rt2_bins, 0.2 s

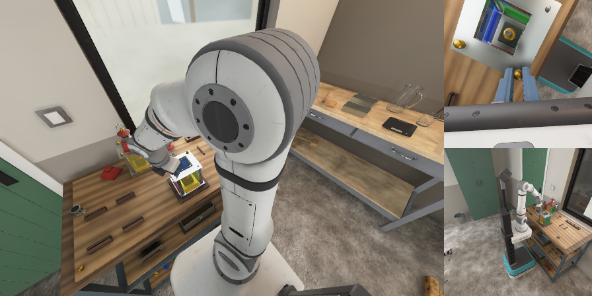R 402 67 210, 14 -22 -97, -84 -54 0, 12. Base. Camera -8 105 707, 60 -39 -70, -55 -83 0

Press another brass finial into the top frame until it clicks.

0 127 127 125 128 128 128 255 128 128 128
